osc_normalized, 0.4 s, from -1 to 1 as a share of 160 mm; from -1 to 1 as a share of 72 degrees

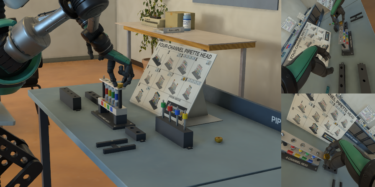R 465 -82 165, 0 1 -100, 100 -8 0, 16, tips 13 30 124, 25 61 125, 6 63 125, -11 43 56, -22 42 51. L 490 219 216, 0 -1 -100, -49 87 -1, 33, tips 15 -23 125, 23 -71 125, 6 -71 126, -10 -40 66, -21 -39 60. Base. Camera -207 -1621 548, 43 87 -24, 90 -44 0

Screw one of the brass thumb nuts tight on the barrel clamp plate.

[0.000, -0.001, 0.005, 0.000, 0.000, -0.212, 1.00, 0.010, -0.004, 0.002, 0.001, -0.006, -0.002, 0.000, 0.000, 0.000, 0.000, 0.000, 0.000, 0.000, 0.000, 0.000, 0.000, 0.000, 0.000, 0.000, 0.000, 0.000, 0.30, 0.000, 0.000, 0.000, 0.000, 0.000, 0.000, 0.000, 0.000, 0.000, 0.000, 0.000, 0.000, 0.000, 0.000, 0.000, 0.000, 0.000, 0.000]
